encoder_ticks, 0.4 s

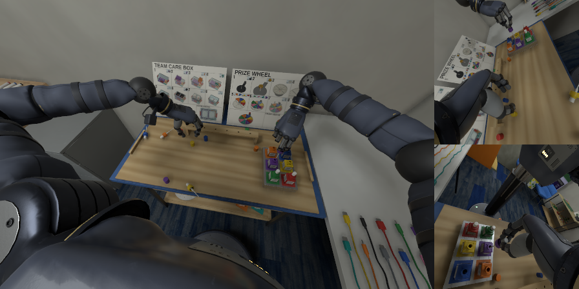R joints 85 14 -89 59 118 -108 -120, 517 -74 187, -1 1 -100, -99 17 2, 4, tips 15 37 124, 24 55 126, 6 56 125, -10 42 56, -22 42 51. L joints 112 82 -120 122 101 -46 -22, 429 279 194, 0 0 -100, -57 82 0, 34, tips 15 -22 124, 23 -71 125, 6 -71 125, -10 -40 66, -21 -40 59. Torso joints 721. Base. Head 23 53. Camera 119 29 625, 56 24 -79, 39 -92 0
3018,2208,1038,2724,3394,815,678,4,15,37,124,24,55,126,6,56,125,-10,42,56,-22,42,51,3320,2985,685,3434,3202,1520,1794,34,15,-22,124,23,-71,125,6,-71,125,-10,-40,66,-21,-40,59,721,0,0,2048,2309,2646

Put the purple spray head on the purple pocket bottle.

2991,2180,1041,2646,3405,784,634,0,17,51,119,22,47,123,6,49,122,-10,43,56,-21,41,52,3321,2986,685,3435,3202,1520,1794,34,15,-22,124,23,-71,125,6,-71,125,-10,-41,65,-21,-40,59,721,0,0,2048,2309,2646
